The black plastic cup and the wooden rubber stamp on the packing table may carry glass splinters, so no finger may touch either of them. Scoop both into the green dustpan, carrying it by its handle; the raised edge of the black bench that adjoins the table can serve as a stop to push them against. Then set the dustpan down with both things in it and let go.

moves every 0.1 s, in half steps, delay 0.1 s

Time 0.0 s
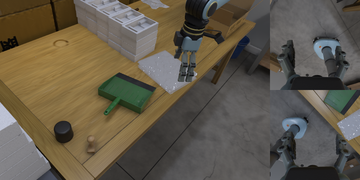C545 R552613390500600499493501600104e616538434 L520658221500600500493500600104e595625227

hold
R499498502
R488498509499506504500
R470494520500514510500
R452492537501524516500
R435488554502534521500
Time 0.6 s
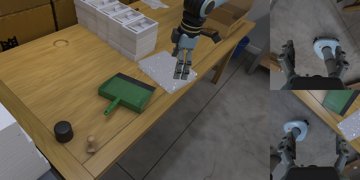C545 R548612393496600499500501600104e617542435 L520658222500600500493500600104e595625227

R423488567501544526500e509560504
R416488582498554529500e502574501
R414492595497564530500e496588495
R415500604494570528500
R422510604491576526500
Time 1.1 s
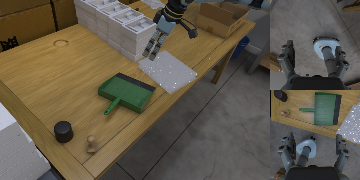C545 R527610414474596505546507589104e618558435 L520658221500600500493500600104e595625227

R430526600488580523500
R440544587485584516500
R445562567483582510500
R450576537480580503500
R452584507480574497500
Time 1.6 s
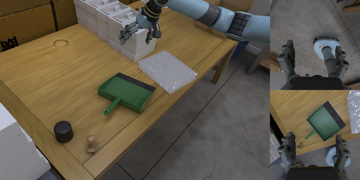C545 R510620436469594513591525534104e607585425 L520658222500600500493500600104e595625227

R455588477480568493500
R455584449484560488500
R458574429486552485500
R461560411489544482500
R466546405492536481500
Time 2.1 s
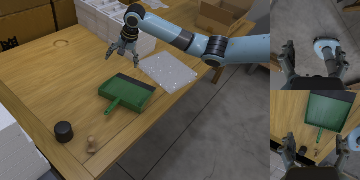C545 R499642426486599510596516476104e585600403 L520658221500600500493501600104e595625227

R471532406495528484500
R476522415498520486500
R481514428500514487500
R488506446500510490500
R492502467501506496500
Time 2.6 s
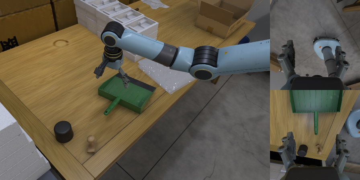C545 R492649404502600507590501456104e569599384 L520658221500600500493500600104e595625227

R498500486
hold
hold
hold
hold
R501504498 L503504500
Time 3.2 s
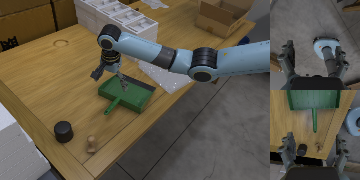C545 R491649401504600508589500454104e567599381 L520658221500600500493500600104e595625227

R501518498e498516499 L503516500e500518500
R501534498e497534500 L500534500e500534500
R500548500e498544499 L500548500e500544500
R500550500500500500500e498542499 L500550500e502544501
R502544501e497542500 L503544500e502542501
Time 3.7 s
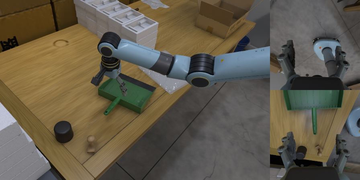C545 R491657401504600508589500454104e567605380 L520666221500600500493500600104e596630227

R502538501500500500500e499542502 L503538500e500542500
R500538500e499542502 L500538500e498542499
R500538500e499544502 L500538500e497542500
R501538498e499544502 L500538500e497544500
R503538500e499544502 L502538501e500544500
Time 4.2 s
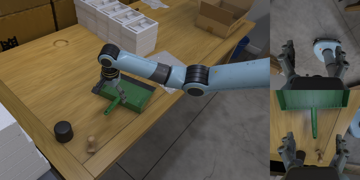C545 R491668401504600508589500454104e567616381 L520677221500600500493500600104e596642227

R500532500e499542502 L500534500e497542500
R500520500e498536503 L500520500e496536499
R500506500
hold
hold
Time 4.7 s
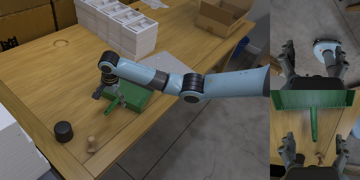C545 R491674401504600508589500454104e567626381 L520683221500600500493500600104e595651227

hold
hold
R498516499500500500460
R498534496500500500460
R496550495498500499460
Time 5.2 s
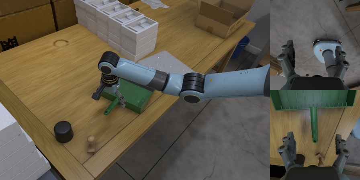C545 R491676401504600508589500454098e566625381 L520683221500600500493500600104e595651227

R497556498
R498550499
R498536499
R500518500
hold
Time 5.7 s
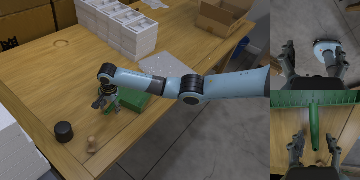C545 R490689401505600507589499454062e565625378 L520683222500600500493500600104e595651227

hold
hold
R501500498500500500460
R501500498500500500460
R501500498500500500460
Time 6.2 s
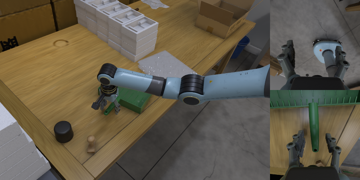C545 R491689401505600507589499454055e565625378 L520683222500600500493500600104e595651227

R500498500500500500460
R500498500500500500464
hold
hold
hold
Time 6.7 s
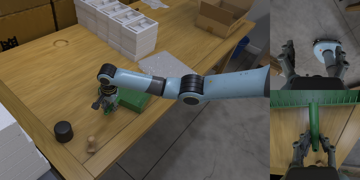C545 R491689401505600507589499455022e565625378 L520683222500600500493500600104e595651227

R504496501499496502500
R510490500495490504500
R519488502494482505500
R526492502495474504500
R532498501497468500500
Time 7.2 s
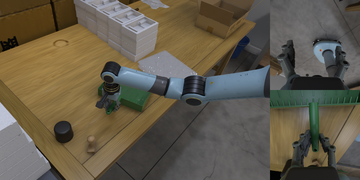C545 R493687401502600505593500463022e569628381 L520683222500600500493500600104e595651227

R538500503498464499500
R542500504498462499500
R542498504498462499500
R542498504498464499500
R544500505498464499500
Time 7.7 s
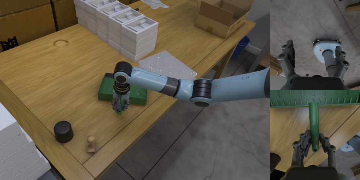C545 R503687401500600504600500497022e580636386 L520683222500600500493500600104e595651227

R544500508498462499500
R544500508498462499500
R544498508500464500500
R546498509500464500500
R546498509498462499500
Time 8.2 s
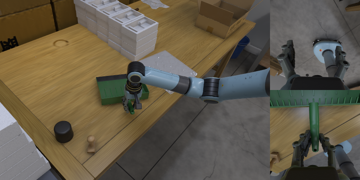C545 R515687403498600504595500531022e593640394 L520683222500600500493500600104e595651227

R544500508500462497500
R544500508501464498500
R543500509501464498500
R543498509498464499500
R543498509498462499500
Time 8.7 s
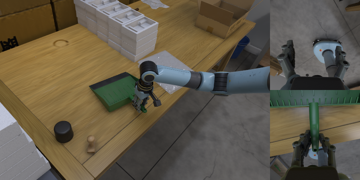C545 R527687406497600503578500562022e606639404 L520683222500600500493500600104e595651227

R541498508501462498500
R540498507501464498500
R540498507500464497500
R538498506498462499500
R536498505500462500500
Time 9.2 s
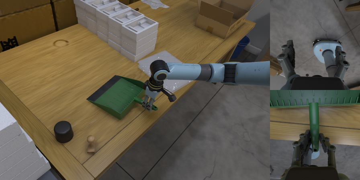C545 R537687408496600502552500585022e617632414 L520683222500600500493500600104e595651227

R534498505500464500500
R532498504501464498500
R530498503501462498500
R528498503500462500500
R526498502500464500500
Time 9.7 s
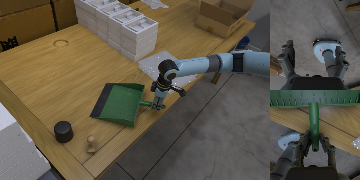C545 R546687409496600501519500598022e625622423 L520683222500600500493500600104e595651227

R523498500500464500500
R520498497500462500500
R518498496501462498500
R515498494501464498500
R512498494501464498500
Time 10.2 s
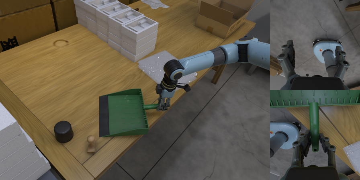C545 R551687408496600499484500599022e628611428 L520683222500600500493500600104e595651227

R509498492501464498500
R506498489501462498500
R501498488500462500500
R498500489498466499500
R495500486498470499500
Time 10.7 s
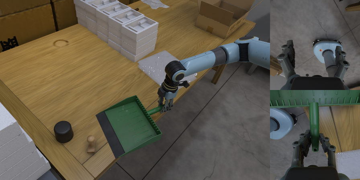C545 R553687406497600498451500587022e629611429 L520683222500600500493500600104e595651227

R494498485500474500500
R494498488500480500500
R496498492500486500500
hold
hold
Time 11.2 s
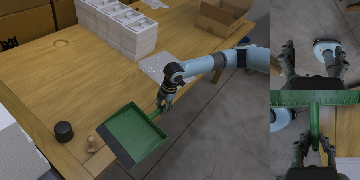C545 R551687403497600497435501576022e628617426 L520683222500600500493500600104e595651227

hold
R487498490499498502500
R473498480
R460498470500498500500
R455498467500498500500
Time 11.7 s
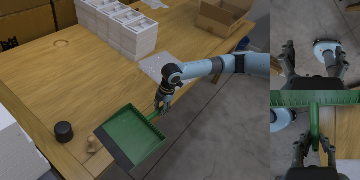C545 R548687400497600497434501575022e627622422 L520683222500600500493500600104e595651227

R447498471499494502500
R439500475500490503500
R434500475500490503500
R435498474500490500500
R439498475500490500500
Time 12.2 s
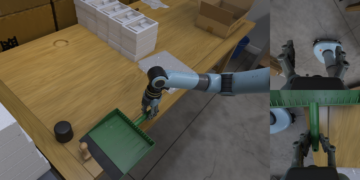C545 R532687393498600496429501571022e614640405 L520683222500600500493500600104e595651227

R447498478500490503500
R456498482500492503500
R468498486
R483498492499498502500
R494498498
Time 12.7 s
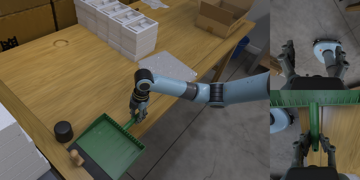C545 R520687388498600496424501566022e600645392 L520683221500600500493500600104e595651227

hold
hold
R494500478
R485502459
R479500444
R476498442
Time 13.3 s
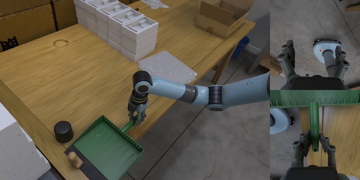C545 R519687384498600496424501565022e598646388 L520683222500600500493500600104e595651227

R478500449
R483498462499500502500
R492498481
hold
hold
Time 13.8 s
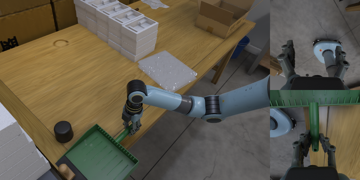C545 R514687373498600496424501565022e592649377 L520683221500600500493500600104e595651227

hold
R493502490498500503500
R484506481495500506500
R481508478491500508500
R483508482490500510500
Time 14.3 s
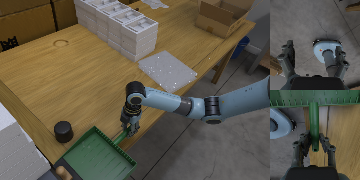C545 R511689370495600494424500565022e592649376 L520683221500600500493500600104e595651227

R485508484490500510500
R486510482490500510500
R483506480
R483504480
R483502480499500502500
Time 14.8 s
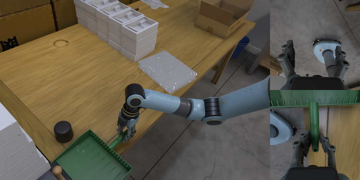C545 R507690366489599487424500565022e592649375 L520683222500600500493500600104e595651227

R486502482
R491502488
hold
hold
R500500500500500500500
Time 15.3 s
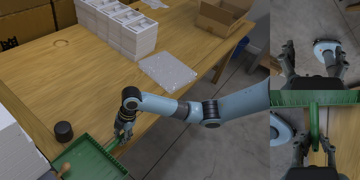C545 R504690362489598487424500566022e589649371 L520683221500600500493500600104e595651227

hold
R503502502
R510502510
R520502523
R532504537498500503500
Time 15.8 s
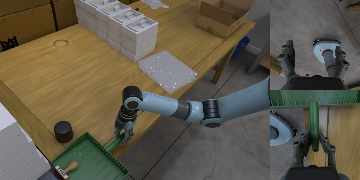C545 R506690364488598486424500565022e590649372 L520683221500600500493500600104e595651227

R541508548492500507500
R545516553486500512500
R542518554480500517500
R536500552476500522500
R527476548473500522500
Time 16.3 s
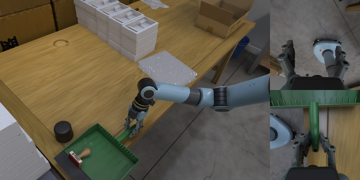C545 R516693376478594474424500565022e605648390 L520683221500600500493500600104e595651227

R519468534471502526500
R515476526471504526500
R510482517472504524500
R505482514476504522500
R500486507480506520500
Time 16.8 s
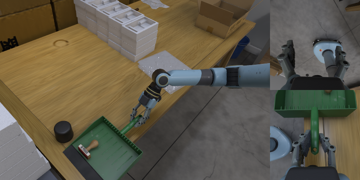C545 R520687383458578454426500567022e622635412 L520683222500600500493500600104e595651227

R496488502482506517500
R497492500490504510500
hold
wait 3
R501498498
R502498497
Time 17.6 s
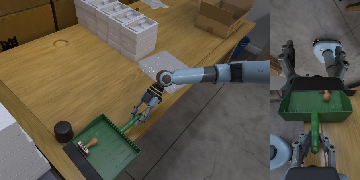C545 R519686384450570449428500570022e626631416 L520683222500600500493500600104e595651227

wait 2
R500498500
hold
R500504500
R501512498
R501514498
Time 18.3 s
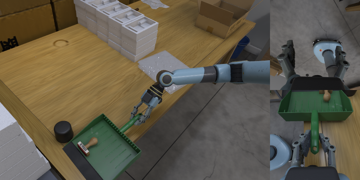C545 R519686384450569448428500570022e626631416 L520683222500600500493500600104e595651227

hold
R500500500501498498500
hold
hold
hold
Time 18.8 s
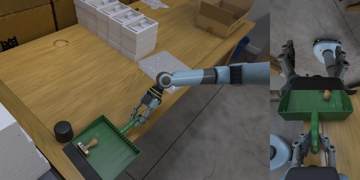C545 R519688384450569448428500570022e626633415 L520683222500600500493500600104e595651227

R501500498501500498525
R501500498502500497500
R500500500509500492500
R500500500516500485500
R498500499522500477500
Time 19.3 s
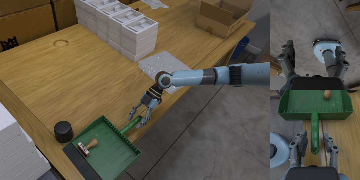C545 R519688384453574452428500570047e625633414 L520683222500600500493500600104e595651227

R498500499525502474500
R500500500528502473500
R500500500528502473500
R499498502528502473500
R500498500526502472500
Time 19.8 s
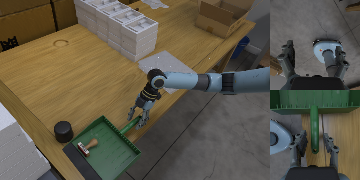C545 R519688383472592471429500570047e616639406 L520683222500600500493500600104e595651227

R500498500524502475500
R500500500520502480500
R501500498514500485500
R501498498510500490500
hold
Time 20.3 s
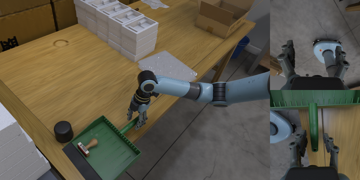C545 R519688383489599488430501571047e604645394 L520683222500600500493500600104e595651227

R501500498502500497500
hold
hold
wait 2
R502500501
hold
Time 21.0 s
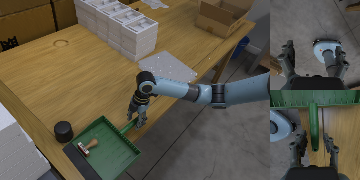C545 R519688383491599490430501571047e602646392 L520683221500600500493500600104e595651227

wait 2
R500500500500500500460
R500500500500500500460
R500498500500500500460
R500498500500500500460
hold
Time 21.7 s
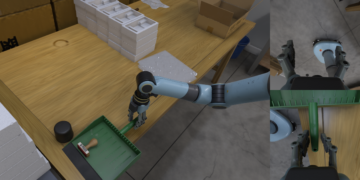C545 R519688384491599490430501571028e602646392 L520683222500600500493500600104e595651227

hold
hold
hold
R504496501
R514490501505502496500
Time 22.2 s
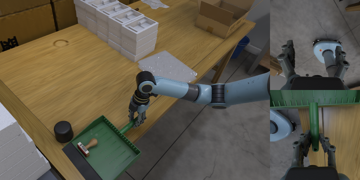C545 R519688384491599490430501571022e602646392 L520683222500600500493500600104e595651227

R531488506506506495500
R549494514505508496500
R560498533501510498500
R560498550500514500500
R541498558500516497500
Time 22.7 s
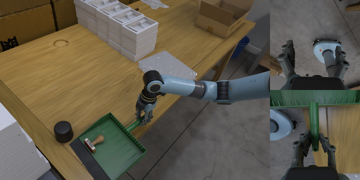C545 R528687387492599493434500575022e610644399 L520683221500600500493500600104e595651227

R513498562500516497500
R492498554500514497500
R483498542501510498500
R486498525501506498500
R494498511
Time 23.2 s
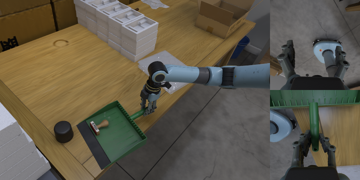C545 R531687401492599494444501583022e615635411 L520683221500600500493500600104e595651227

hold
hold
hold
R483498490
R461496476
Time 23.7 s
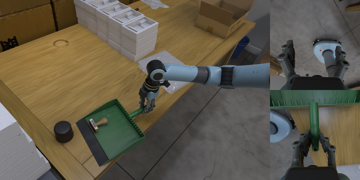C545 R530687402492600494445501583022e614635411 L520683222500600500493500600104e595651227

R440496460
R430498450
R427498448
R425498449
R429496452
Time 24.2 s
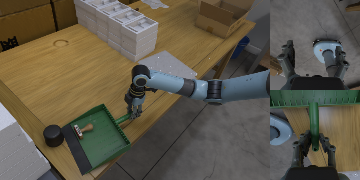C545 R514686391494600495445501583022e598642394 L520683222500600500493500600104e595651227

R434496458
R445498484
R452498511
R456498529
R456496529
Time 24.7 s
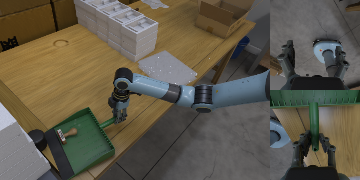C545 R498687387494600495444501583022e581640382 L520683222500600500493500600104e595651227

R455496527
R454496528500498503500
R449498535499488504500
R448500536499480504500
R465498524499486504500
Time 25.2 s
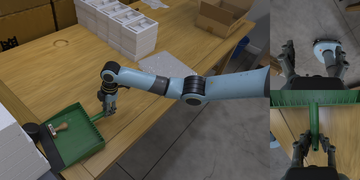C545 R486687395494600494440501580022e568628380 L520683222500600500493500600104e595651227

R485496506
hold
hold
R506494502500502503500
R515492506502508501500
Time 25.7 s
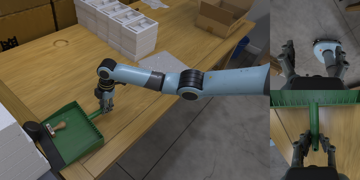C545 R484687398494600494437501577022e563622380 L520683222500600500493500600104e595651227

R519496502502518501500
R513496492500528500500
R506498485500534500500
R504498481500536500500 L501500498
R506498482500534500500
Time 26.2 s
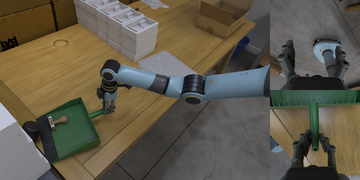C545 R487686396493600496456500590022e568627381 L520683222500600500493500600104e595651227

R505498484500530500500 L501498498
R497498480500524500500
R490500477499516502500
R483500480
R478498483
